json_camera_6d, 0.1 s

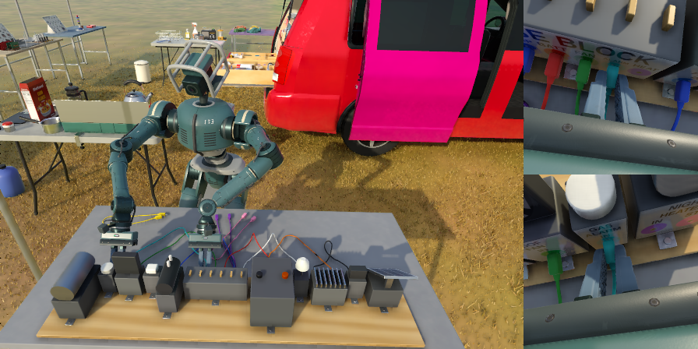R -494 316 1078, -3 99 -14, -100 -3 1, 12. L -194 324 1078, -2 99 -15, -100 -2 0, 12. Base. Camera 894, 2 -85 -52
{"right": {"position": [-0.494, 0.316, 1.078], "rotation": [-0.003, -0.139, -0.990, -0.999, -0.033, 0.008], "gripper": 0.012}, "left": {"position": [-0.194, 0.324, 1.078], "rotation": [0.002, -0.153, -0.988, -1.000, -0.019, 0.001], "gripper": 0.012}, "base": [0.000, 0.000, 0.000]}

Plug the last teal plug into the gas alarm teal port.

{"right": {"position": [-0.493, 0.324, 1.067], "rotation": [-0.007, -0.165, -0.986, -0.999, -0.029, 0.013], "gripper": 0.001}, "left": {"position": [-0.194, 0.333, 1.063], "rotation": [0.001, -0.180, -0.984, -1.000, -0.025, 0.004], "gripper": 0.000}, "base": [0.000, 0.000, 0.000]}
